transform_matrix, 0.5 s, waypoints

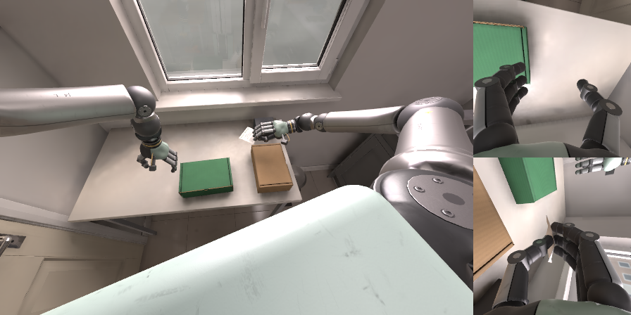R 556 -300 180, 29 89 -35, 16 31 94, 0, tips 0 -6 144, 23 7 146, 0 8 146, -23 8 146. L 544 145 199, 4 21 -98, 23 95 21, 84, tips 0 52 145, 23 -50 147, 0 -50 147, -23 -50 146. Base. Head -21 56. Camera 122 -28 759, 51 -20 -84, -36 -93 0
right matrix: -0.944 0.157 0.292 0.556 0.328 0.314 0.891 -0.300 0.048 0.936 -0.348 0.180; gripper: 0.000; thumb: 0.000 -0.006 0.144; index: 0.023 0.007 0.146; middle: 0.000 0.008 0.146; ring: -0.023 0.008 0.146
left matrix: -0.973 0.225 0.044 0.544 0.229 0.951 0.209 0.145 0.006 0.213 -0.977 0.199; gripper: 0.084; thumb: 0.000 0.052 0.145; index: 0.023 -0.050 0.147; middle: 0.000 -0.050 0.147; ring: -0.023 -0.050 0.146
base: 0.000 0.000 0.000
head: -0.371 0.985

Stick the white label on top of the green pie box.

right matrix: -0.986 -0.006 -0.164 0.533 -0.159 0.277 0.948 -0.179 0.039 0.961 -0.274 0.184; thumb: 0.000 -0.001 0.141; index: 0.023 0.005 0.144; middle: 0.000 0.003 0.145; ring: -0.023 0.005 0.145
left matrix: -0.973 0.225 0.044 0.544 0.229 0.951 0.209 0.145 0.005 0.213 -0.977 0.200; gripper: 0.085
